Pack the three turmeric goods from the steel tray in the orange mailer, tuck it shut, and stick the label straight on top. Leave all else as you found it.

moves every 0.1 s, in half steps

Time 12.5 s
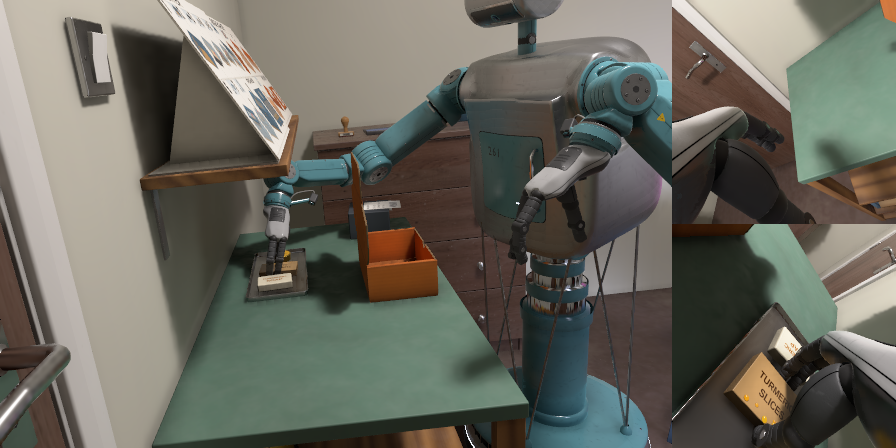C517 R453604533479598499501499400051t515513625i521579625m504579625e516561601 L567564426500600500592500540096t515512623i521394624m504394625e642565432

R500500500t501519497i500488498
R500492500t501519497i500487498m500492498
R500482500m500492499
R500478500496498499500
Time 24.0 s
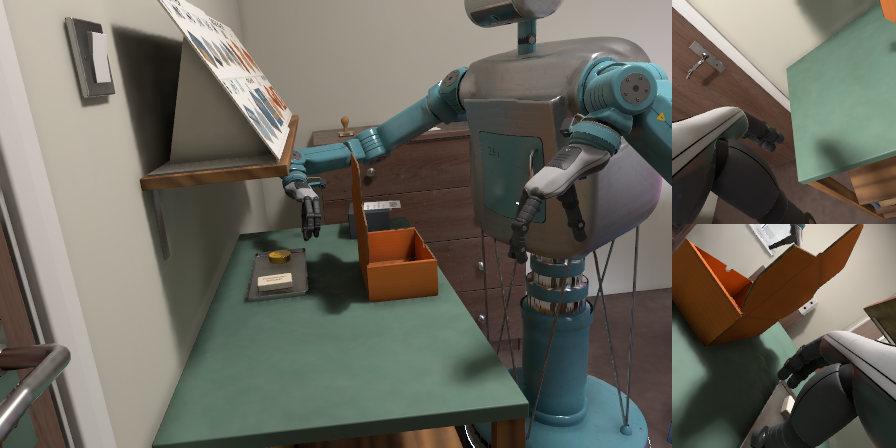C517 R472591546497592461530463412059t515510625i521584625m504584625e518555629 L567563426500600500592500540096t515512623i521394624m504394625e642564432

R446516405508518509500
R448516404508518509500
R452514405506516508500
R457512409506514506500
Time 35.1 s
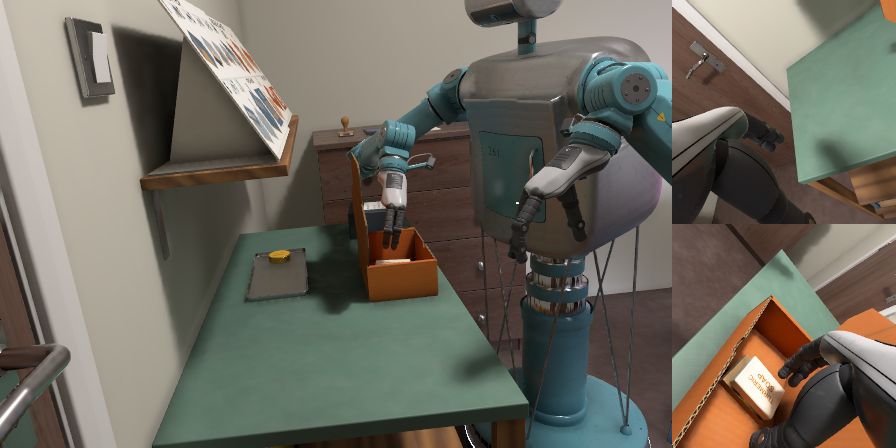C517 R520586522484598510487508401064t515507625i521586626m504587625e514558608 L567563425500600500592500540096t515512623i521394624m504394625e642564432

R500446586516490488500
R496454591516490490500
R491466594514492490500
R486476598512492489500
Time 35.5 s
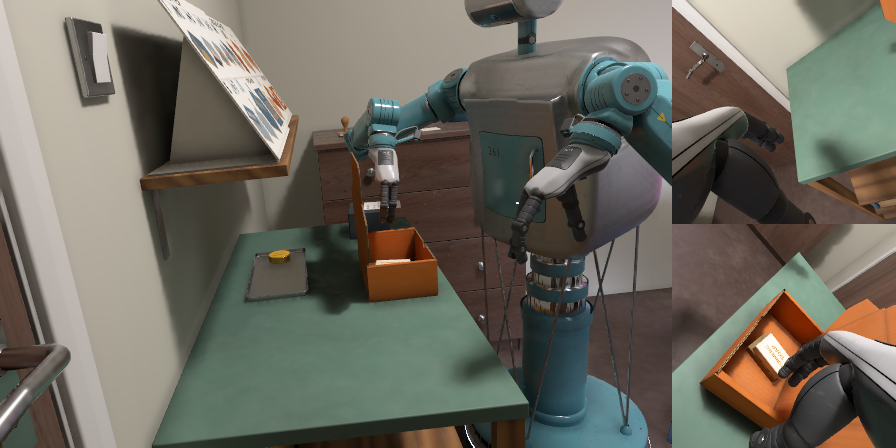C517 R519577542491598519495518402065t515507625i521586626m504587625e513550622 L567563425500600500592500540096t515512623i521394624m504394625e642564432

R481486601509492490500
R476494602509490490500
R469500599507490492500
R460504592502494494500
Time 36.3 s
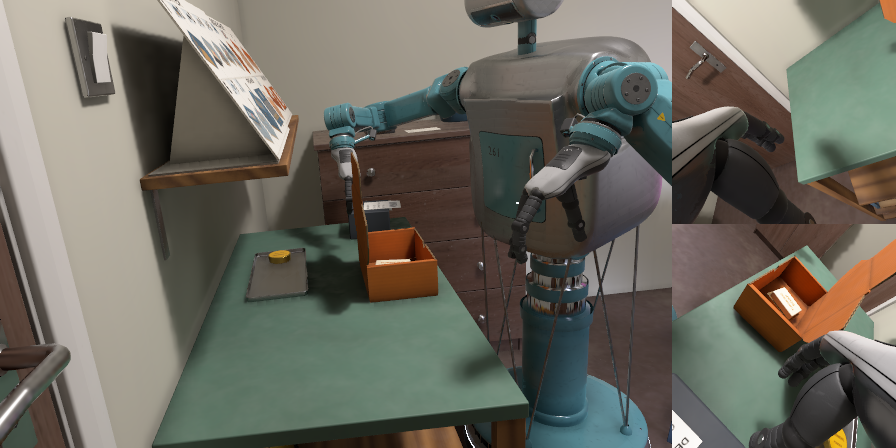C517 R498582574496599514503514401065t515507625i521586626m504587625e528537654 L567563426500600500592500540096t515512623i521394624m504394625e642564432

R413548489478510504500
R416550480472510504500
R415548471469510505500
R412542466470510503500
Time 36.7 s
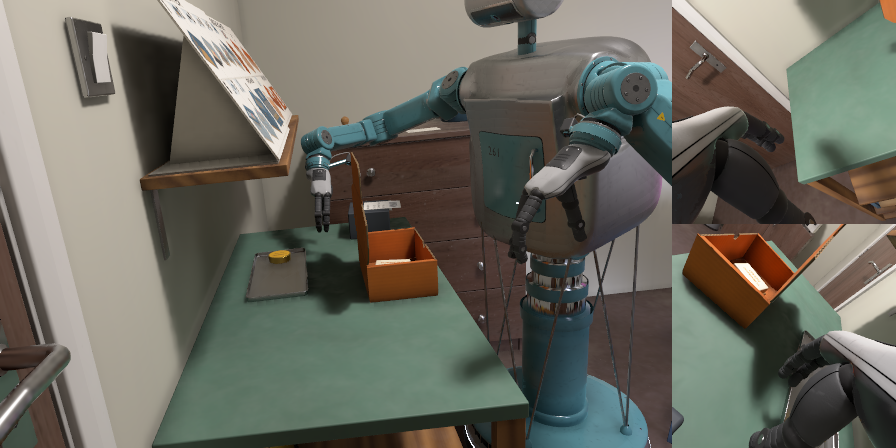C517 R480592569495600493496493400065t515507625i521586626m504587625e528544651 L567563426500600500592500540096t515512623i521394624m504394625e642564432

R412530460472510502500e476540449
R411520455477510499500
R414508452480508498500
R421504452482506496500
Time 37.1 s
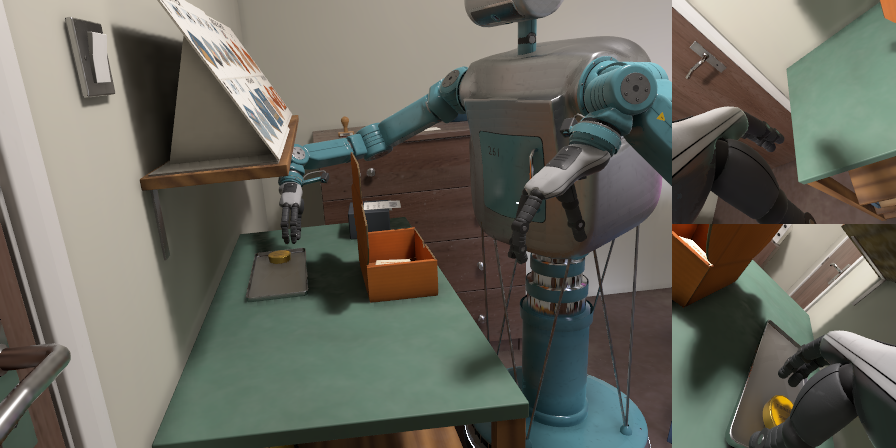C517 R461595560495597477489477403065t515507625i521586626m504587625e521552637 L567563426500600500592500540096t515512623i521394624m504394625e642564432

R439500462489504496500
R458498472494502498500
R480498483
hold
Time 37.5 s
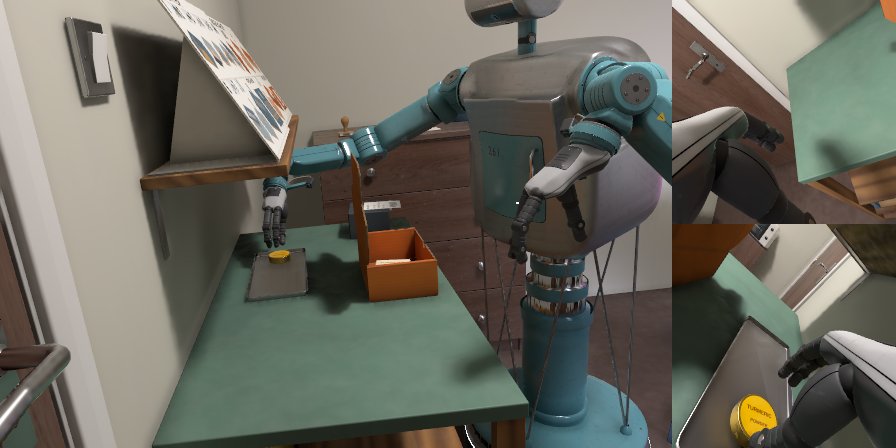C517 R453595555497596473488473405065t515507625i521586626m504587625e516553626 L567563425500600500592500540096t515512623i521394624m504394625e642564432

R501500498500500500500
hold
hold
R501504498504500499500
R499510497513500500500
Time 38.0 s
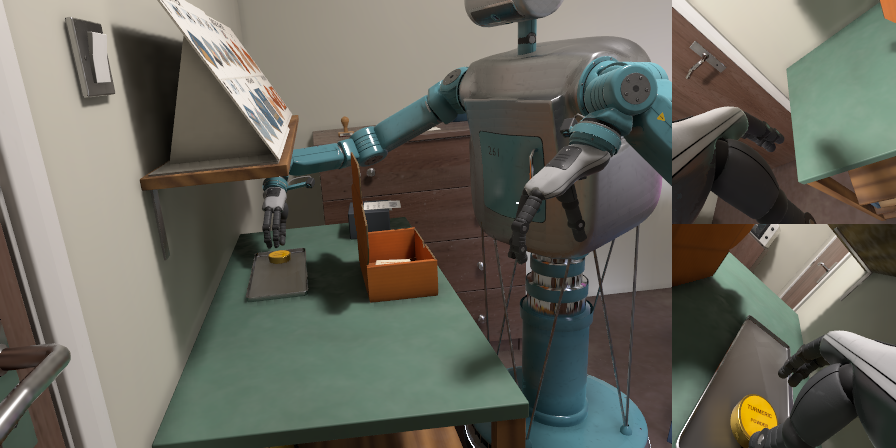C517 R453596555497597474487474404065t515507625i521586626m504587625e516553625 L567563426500600500592500540096t515512623i521394624m504394625e642564432

R499516496521500498500
R499520496526500496500
R497522497526500496500
R499522497524500497500
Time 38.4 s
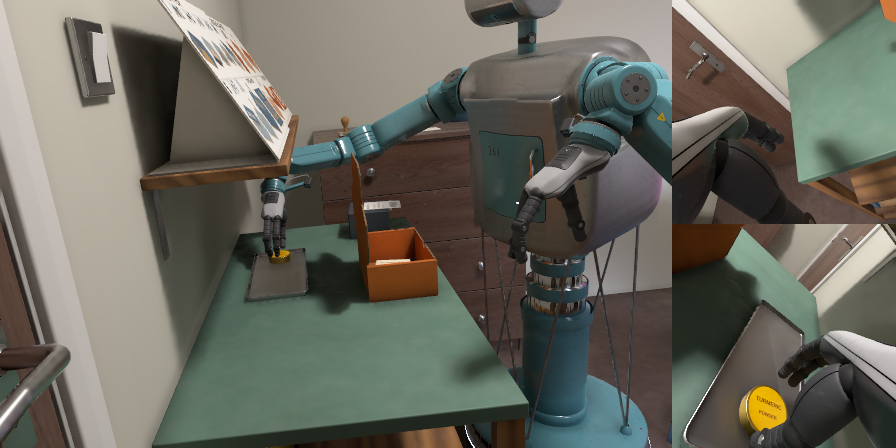C517 R453600555500600491487491401065t515507625i521587626m504587625e513551620 L567563426500600500592500540096t515512623i521394624m504394625e642564432

R501522498517500499500
R501520498511500499500
R500512500
hold
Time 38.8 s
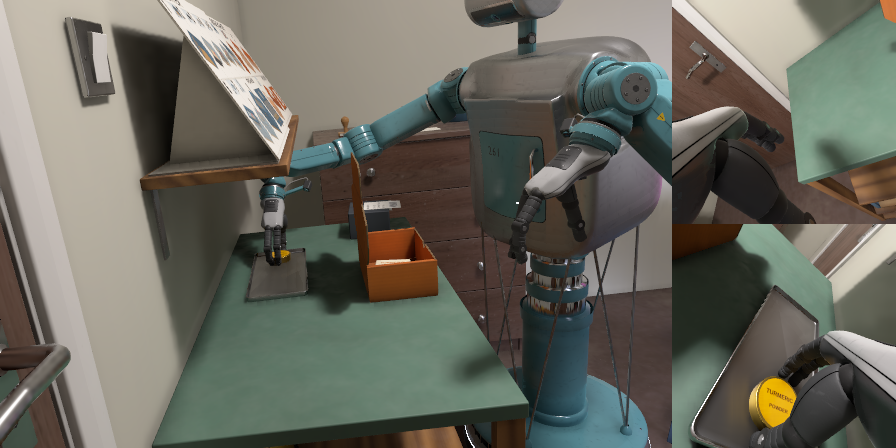C517 R453604555500600500487500401065t515507625i521587626m504587625e512550617 L567563426500600500592500540096t515512623i521394624m504394625e642564432

hold
hold
Rt500504500i500496500m500495500
hold
Ri500496500m500495500
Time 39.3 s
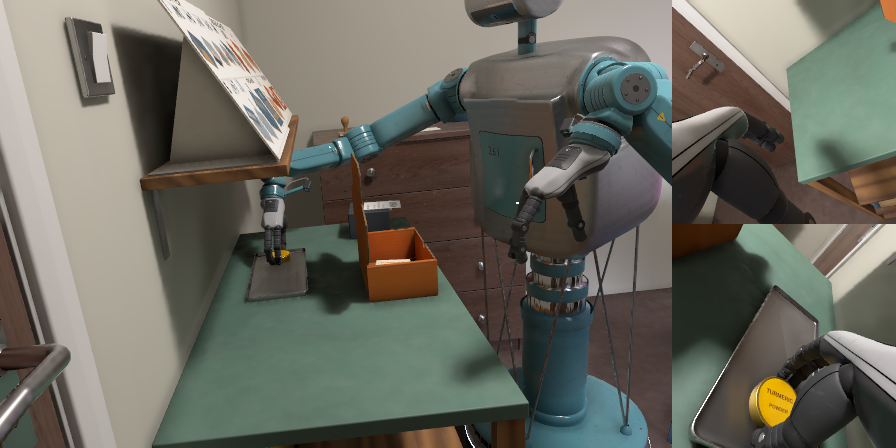C517 R453604555500600500487500401058t515510625i521583626m504583625e512550617 L567563426500600500592500540096t515512623i521394624m504394625e642564432

Rt500503500i500496500m500495500
Rt500503500i500495500m500495500
Rt500503500i500495500m500495500
Rt500499500i500495500m500499500
Rt500502500i500498500m500499500
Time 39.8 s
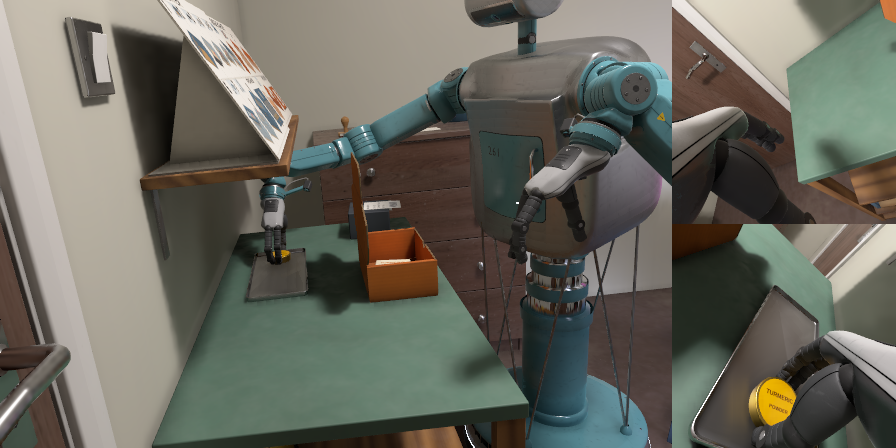C517 R453604555500600500487500401053t515510625i521578626m504578625e512550617 L567563426500600500592500540096t515512623i521394624m504394625e642564432

Rt500510499i500495499m500497499
Rt501518498i500491499m500495499
R500496500t501520497i500489498m500494498
R500486500t501520497i500487498m500492499
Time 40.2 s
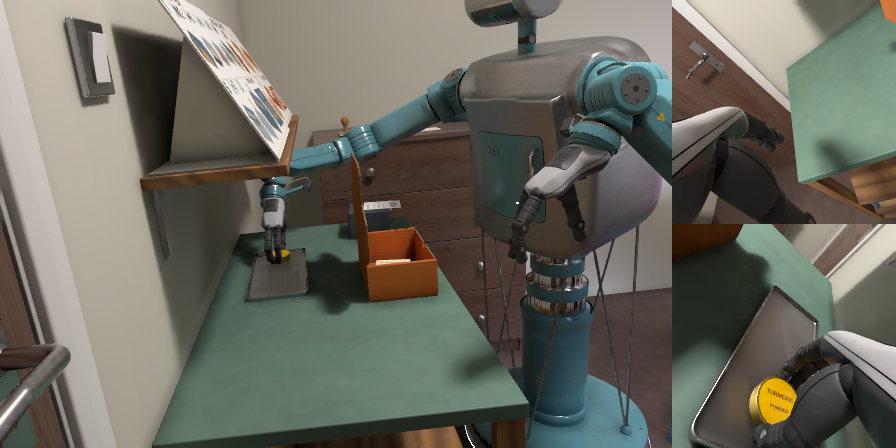C517 R453603555500600500487500401049t515513624i521577625m504578625e512550617 L567563426500600500592500540096t515512623i521394624m504394625e642564432

R500480500497500501500
R500482500493500502500i499487498
R499484502487500502500m501492498
R499484504480500502500
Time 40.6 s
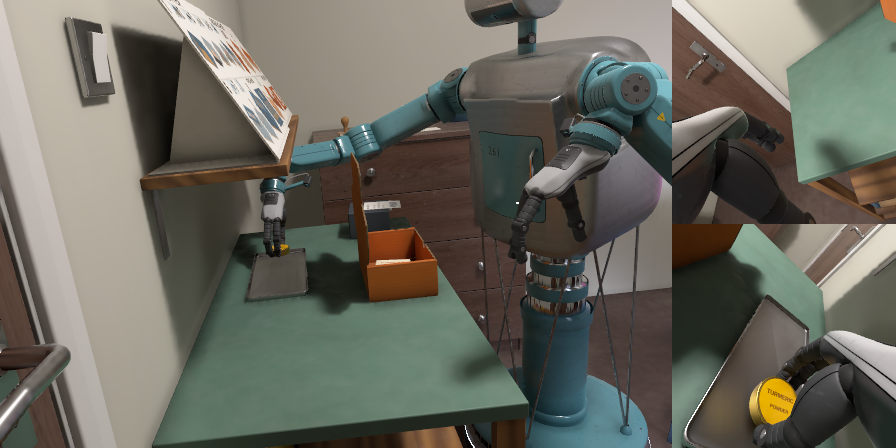C517 R453599555499600493487493401049t515513624i521577625m504577625e513550620 L567563426500600500592500540096t515512623i521394624m504394625e642564432

R501482504475500500500
R501482504474500502500
R501484504478500504500
R501490504482500503500e509504518
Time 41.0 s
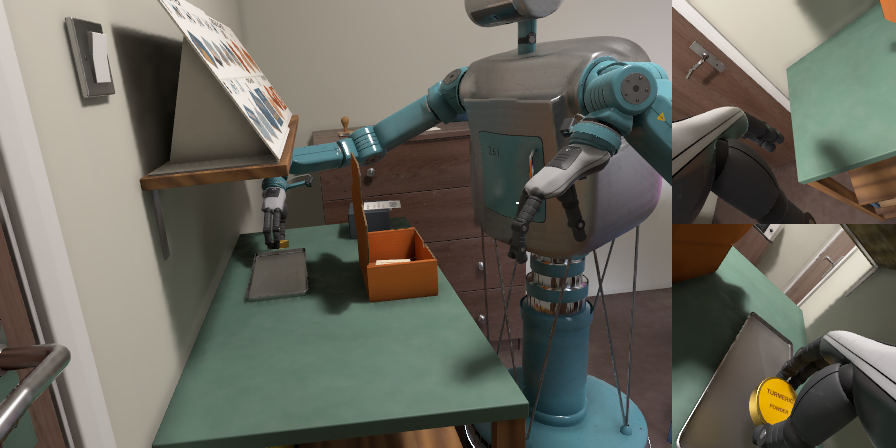C517 R453595555497597476487476404049t515513624i521577625m504577625e516553625 L567563426500600500592500540096t515512623i521394624m504394625e642564432

R499494502489500501500e505500512
hold
hold
R500498500
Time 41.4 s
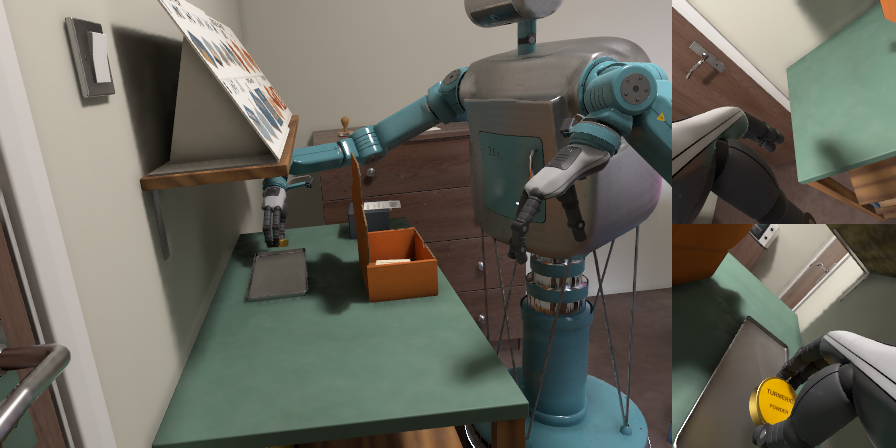C517 R453595555497596473487473405049t515513624i521577625m504577625e516553626 L567563426500600500592500540096t515512623i521394624m504394625e642564432

hold
R509498505498498499500
R524496512496494499500
R543490524492488498500t502520497
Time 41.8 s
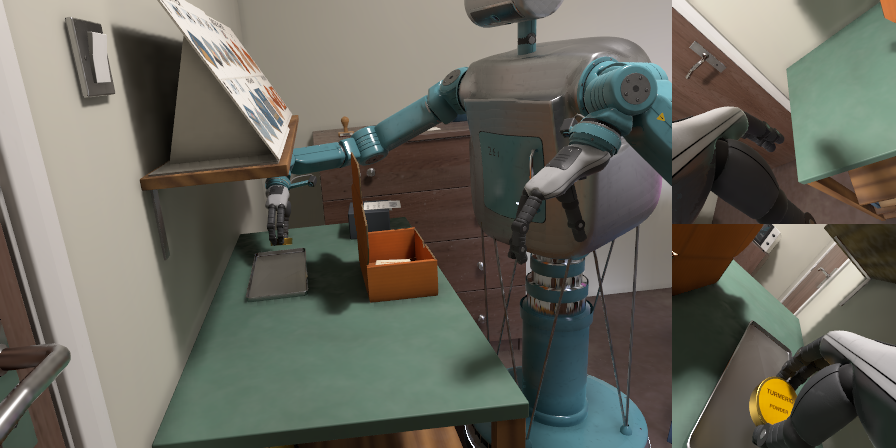C517 R456594556498596471490471405049t515513624i521577625m504577625e517553628 L567563425500600500592500540096t515512623i521394624m504394625e642564432

R564482535490482497500
R580478540489476494500
R588474540487474494500
R591472537488472492500
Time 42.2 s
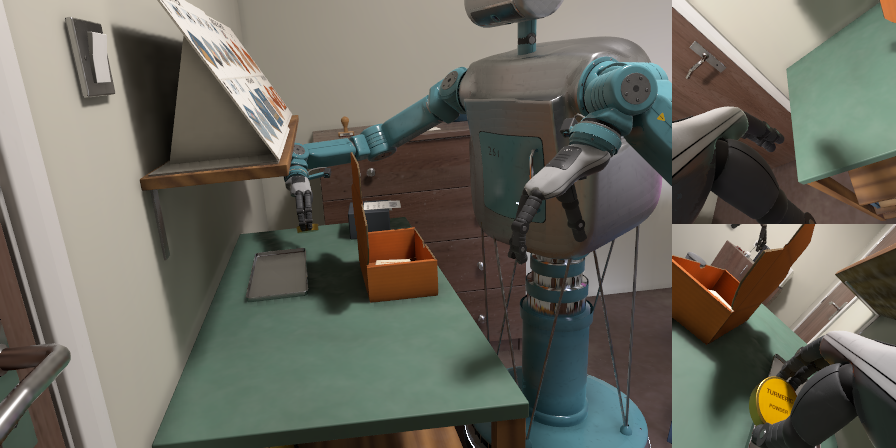C517 R474589564506593463505463407049t516513625i521577625m504577625e525553641 L567563426500600500592500540096t515512623i521394624m504394625e642564432

R594470534492472493500e533480554
R596470528494472494500e530472551
R596468520496474492500
R598470508500478494500
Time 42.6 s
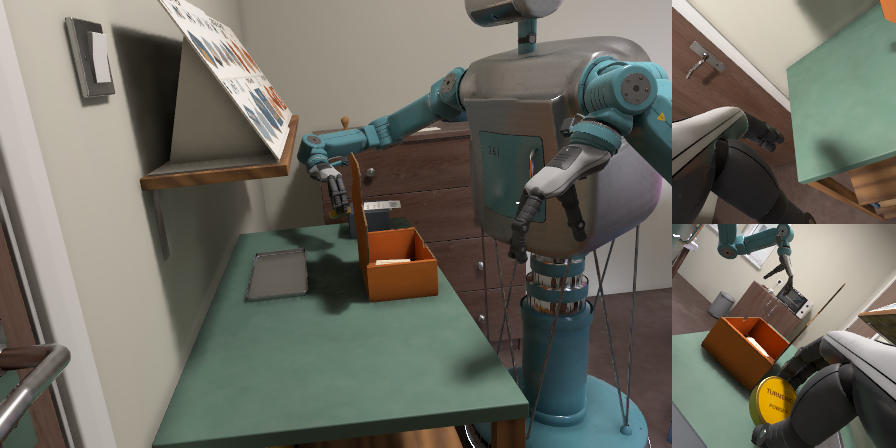C517 R495582569517591462521459411049t516513625i521577625m504577625e532548652 L567563426500600500592500540096t515512623i521394624m504394625e642564432

R600472496505482497500
R591476470509490499500
R572484437515500500500
R552492414518510504500
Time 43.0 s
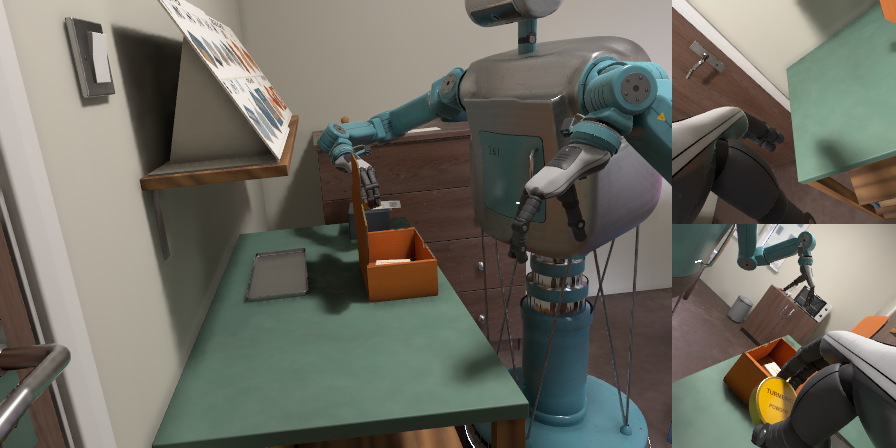C517 R513578560518594471525467409049t516513625i521577625m504577625e534544656 L567563426500600500591500540096t515512623i521394624m504394625e642564432

R540496401519516506500
R532498397519522506500
R526502397518526508500
R517504399518530508500
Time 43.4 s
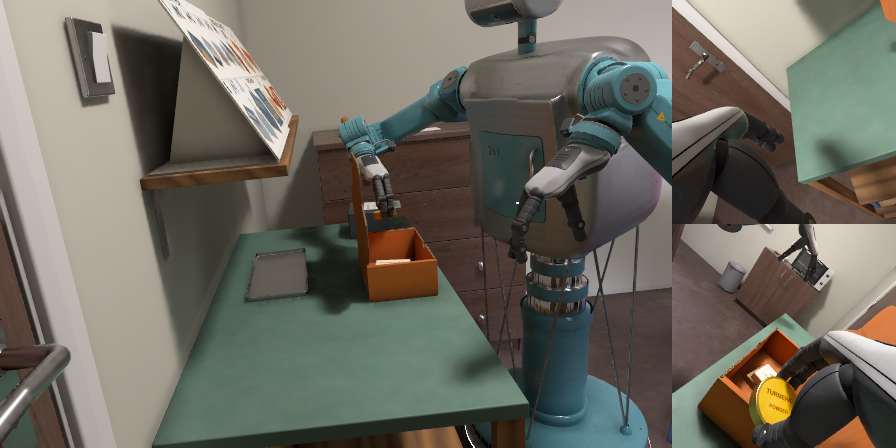C517 R519579539510598484511483402049t516513625i521577625m504577625e524551642 L567563426500600500591500540096t515512623i521394624m504394625e642564432

R509506398518530510500
R505508399518530510500
R500508401517528507500
R497508415515524507500
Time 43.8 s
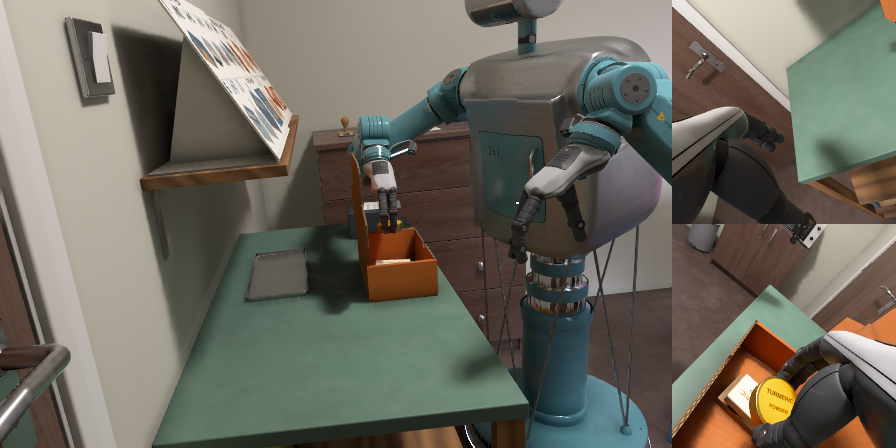C517 R519581519503600496491496401049t516513625i521577625m504577625e515557616 L567563425500600500591500540096t515512623i521394624m504394625e642564432

R496508438511518506500
R497504463507512504500
R498502485
hold
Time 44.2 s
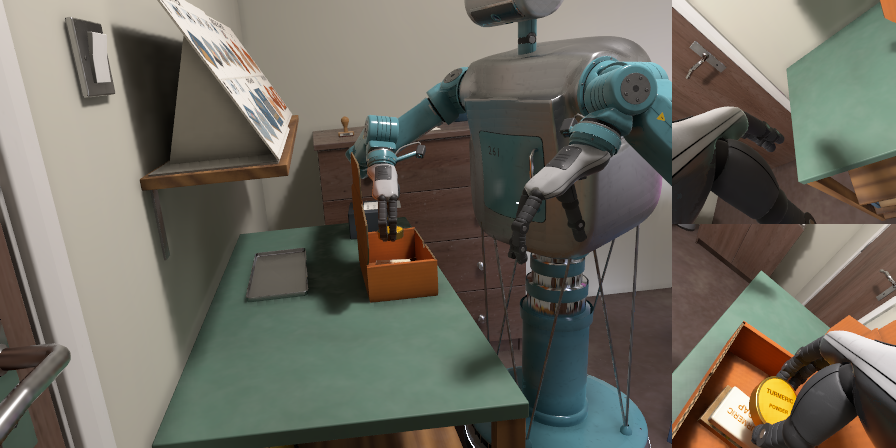C517 R519581512500600500483500401049t516513625i521577625m504577625e514557604 L567563426500600500592500540096t515512623i521394624m504394625e642564432

R500500500
hold
R501506498
R501518498
R501534498
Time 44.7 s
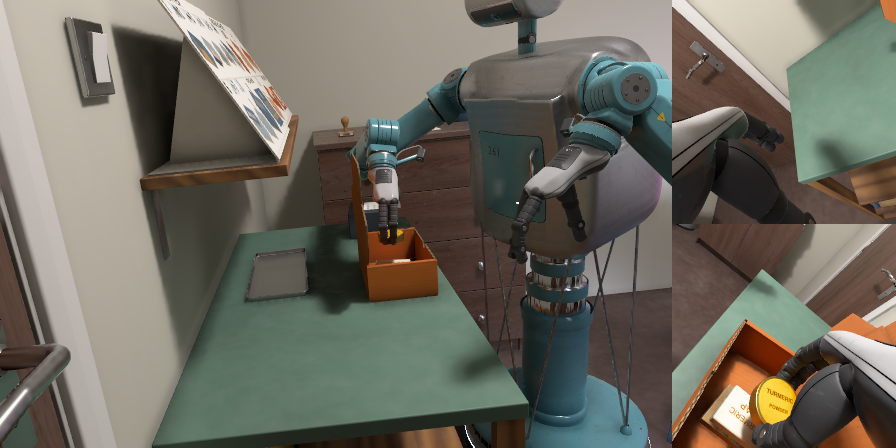C517 R519584512500600500484500401049t516513625i521577625m504577625e514558604 L567563426500600500592500540096t515512623i521394624m504394625e642564432

R501550498
R500550500
R500538500
R500526500
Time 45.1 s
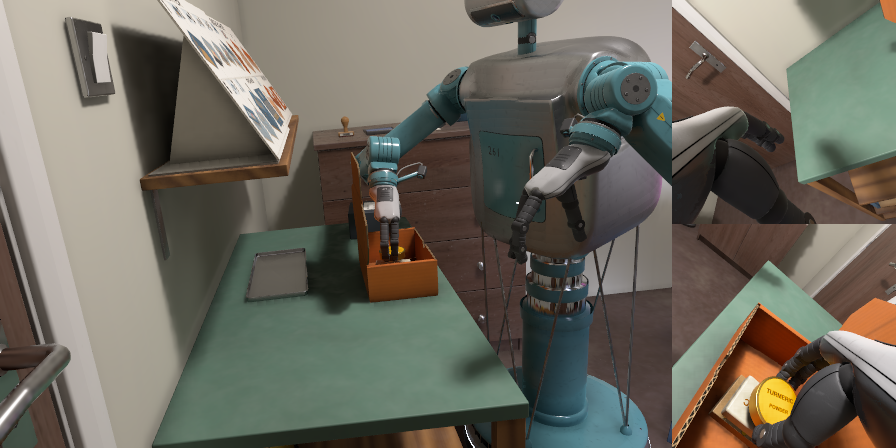C517 R519593512500600500484500401049t516513625i521577625m504577625e517562606 L567563426500600500592500540096t515512623i521394624m504394625e642564432

R500522500
R500516500
hold
Rt500510499i500494499m500496499
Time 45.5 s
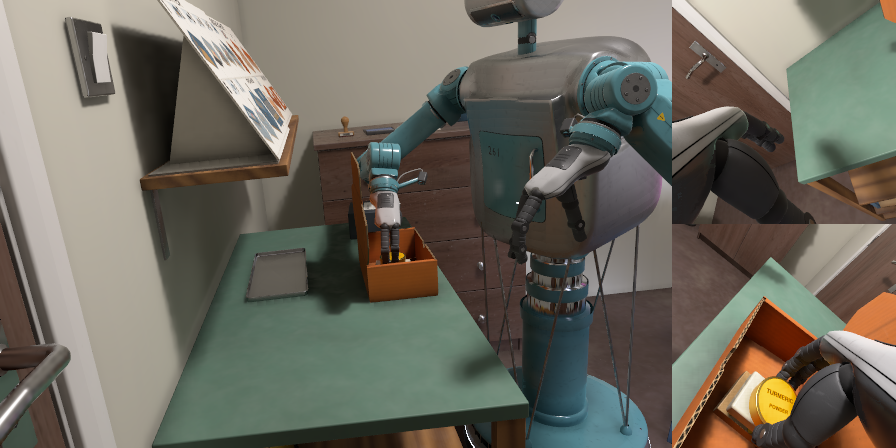C517 R519596512500600500484500401050t516512624i521577625m504577625e518564606 L567563426500600500592500540096t515512623i521394624m504394625e642564432

Rt500501500i500499500m500499500
Rt500499500i500501500m500501500
Rt500499500i500502500m500502500
Rt500499500i500503500m500503500
Rt500498500i500503500m500503500
Rt500493500i500508500m500508500
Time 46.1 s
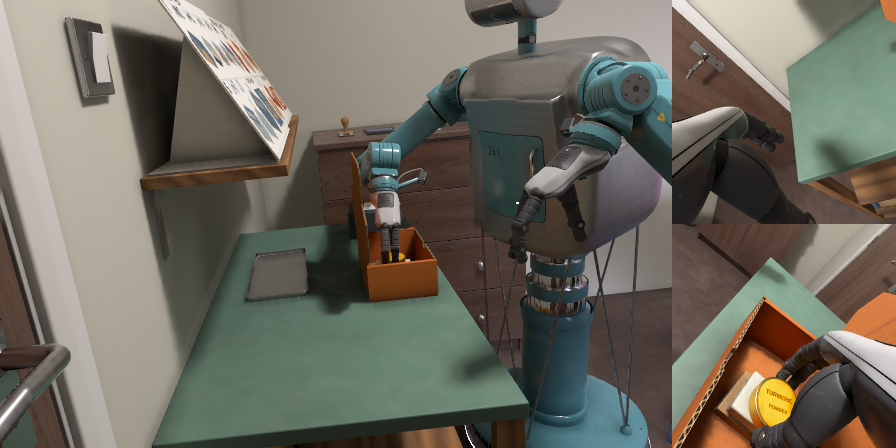C517 R519596512500600500484500401056t516510625i521581625m504581625e518564606 L567563426500600500592500540096t515512623i521394624m504394625e642564432

Rt500495500
Rt500497500
hold
Rt500501500
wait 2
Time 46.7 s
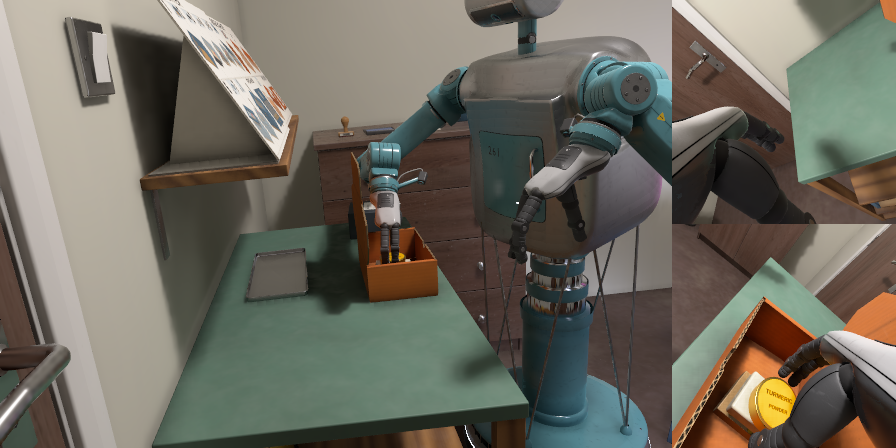C517 R519596512500600500484500401066t515506625i521587625m504587625e518564606 L567563426500600500592500540096t515512623i521394624m504394625e642564432

R500486500
R501472498
R506458487
R511452472
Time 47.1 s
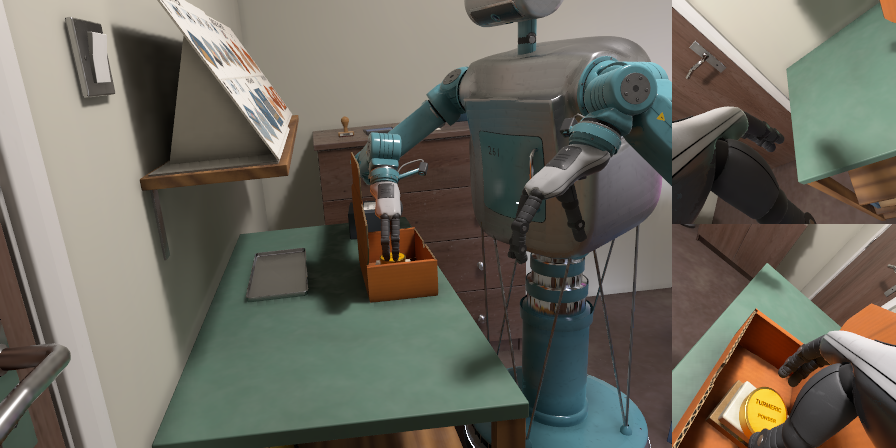C517 R520589510500600500484500401066t515506625i521587625m504587625e517562604 L567563426500600500592500540096t515512623i521394624m504394625e642564432

R517450459e485478449
R521456454e486476443
R518466462
R513476473
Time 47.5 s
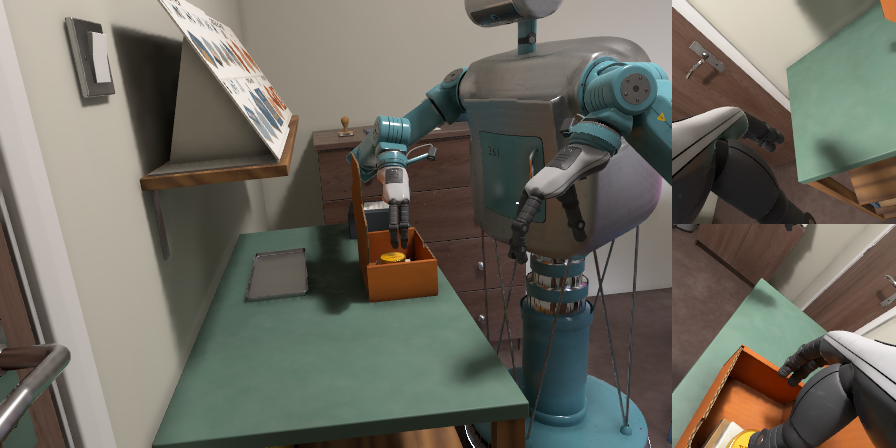C517 R524581502500600500484500401066t515506625i521587625m504587625e514557593 L567563425500600500592500540096t515512623i521394624m504394625e642564432

R506488487
hold
hold
B500500499
B496503491
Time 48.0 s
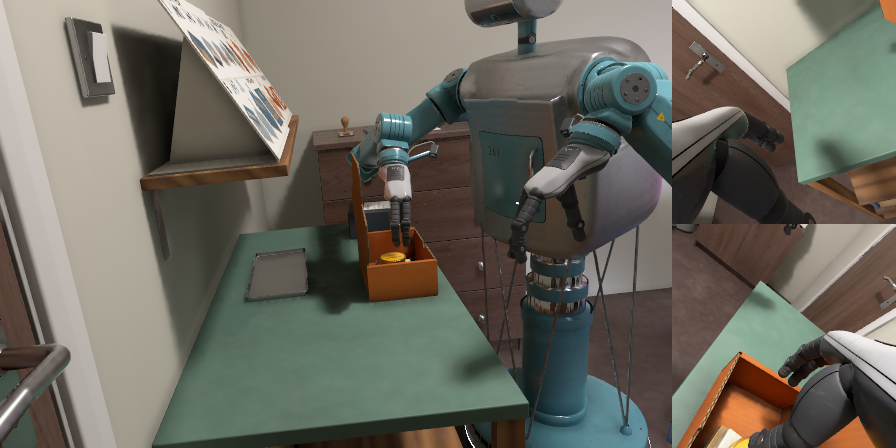C517 R524580501500600500483500401066t515506625i521587625m504587625e514557591 L567563426500600500592500540096t515512623i521394624m504394625e642564432

B490510476
B484516460
B479521447
B476525439
